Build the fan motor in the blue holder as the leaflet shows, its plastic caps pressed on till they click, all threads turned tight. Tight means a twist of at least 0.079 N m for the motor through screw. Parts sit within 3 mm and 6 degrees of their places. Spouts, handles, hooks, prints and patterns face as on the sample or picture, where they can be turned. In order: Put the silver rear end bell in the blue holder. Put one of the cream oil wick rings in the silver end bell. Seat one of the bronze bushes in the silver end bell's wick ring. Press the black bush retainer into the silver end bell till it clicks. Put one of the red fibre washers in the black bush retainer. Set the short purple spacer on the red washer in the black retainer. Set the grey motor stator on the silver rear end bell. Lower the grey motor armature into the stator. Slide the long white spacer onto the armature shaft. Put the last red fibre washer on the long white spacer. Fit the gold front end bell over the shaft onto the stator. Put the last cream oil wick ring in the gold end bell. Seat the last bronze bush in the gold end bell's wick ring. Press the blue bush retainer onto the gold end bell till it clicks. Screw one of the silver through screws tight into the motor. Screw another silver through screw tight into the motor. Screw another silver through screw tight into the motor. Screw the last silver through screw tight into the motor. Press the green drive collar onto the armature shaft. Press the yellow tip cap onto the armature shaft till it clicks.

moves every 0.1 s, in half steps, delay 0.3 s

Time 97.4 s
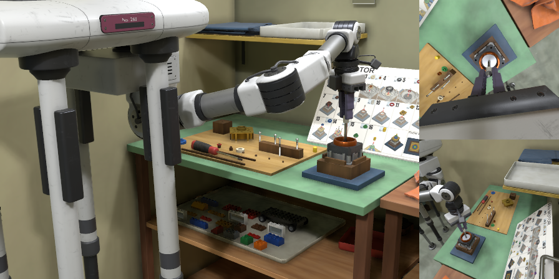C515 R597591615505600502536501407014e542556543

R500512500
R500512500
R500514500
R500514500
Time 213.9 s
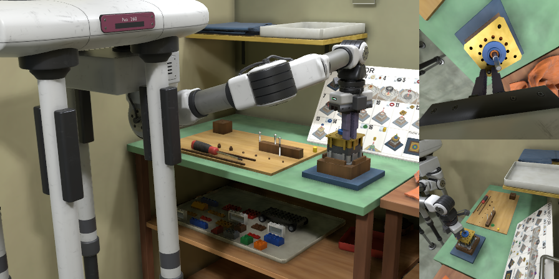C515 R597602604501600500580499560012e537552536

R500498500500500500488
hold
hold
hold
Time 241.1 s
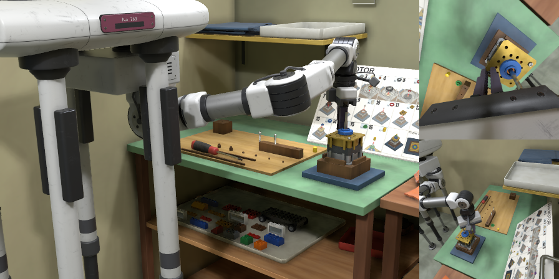C515 R596602626500600501483501401008e546559550

R500498500501614502500
R500498500501616502500
R501498502501616502500
R501498502498616501500
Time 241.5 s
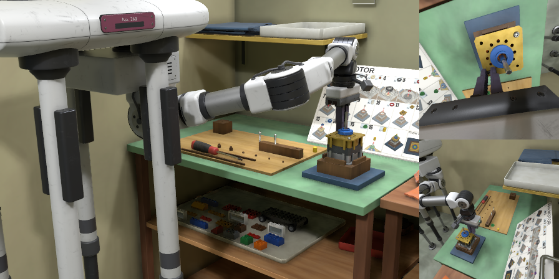C515 R596602626501600501418501442008e545555550

R501498502498616501500
R501498502500616500500
R501498502500616500500
R501498502500616500500
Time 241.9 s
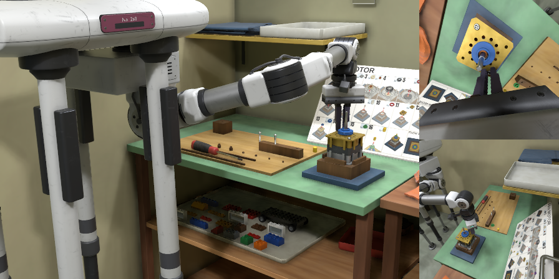C515 R596602625500600501402500519008e544551551

R501498502500614500500e497494500
R501498502500614500500e499498498
R501498502500616500500
R501498502500616500500e502504499
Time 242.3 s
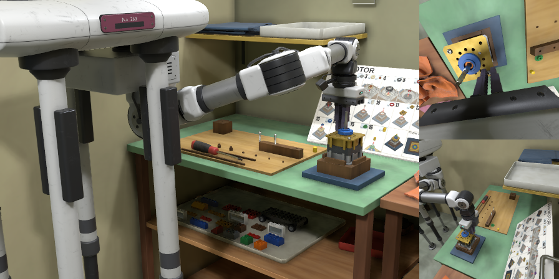C515 R596602625500600501444499583008e543547551

R501498502500616500500
R501498502500616500500e498496501
R501498502500616500500e500496503
R501498502500614500500e503506500
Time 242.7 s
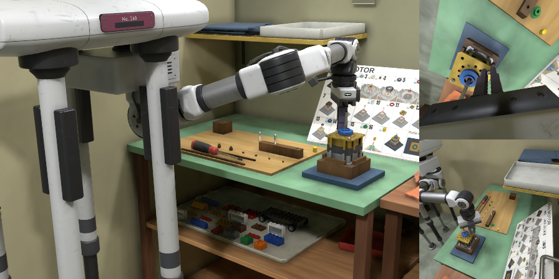C515 R596602626500600501520499598008e543548551

R501498502500614500500
R500498500500616500500e501500502
R500498500500616500500e503506500
R500498500500616500500
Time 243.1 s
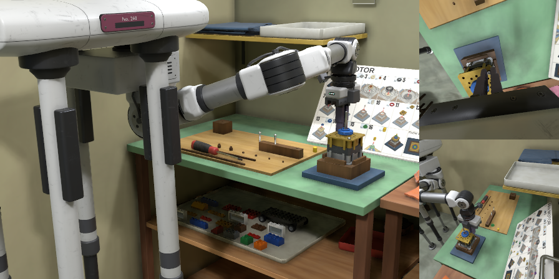C515 R596602626501600501578499563008e543547551

R500498500500608500510
R500498500501572502504
R500498500501524502500
R500498500500462500500
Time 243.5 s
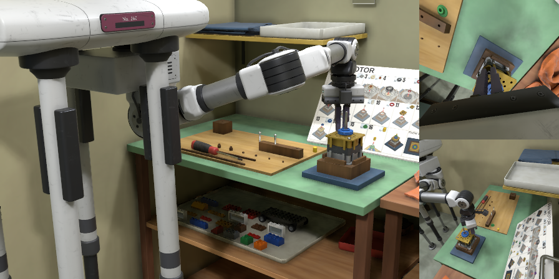C515 R596602626501600501598499480008e543546551

R500500500499414498500
R500502500500390500500
R500502500500384500500
R500500500500384500500
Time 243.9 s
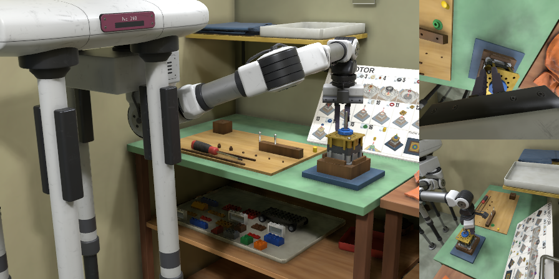C515 R596602626501600501599499484012e543545551

R500500500499384498500
R500500500499384498500
R500500500499384498500
R500500500500384500500e507526500
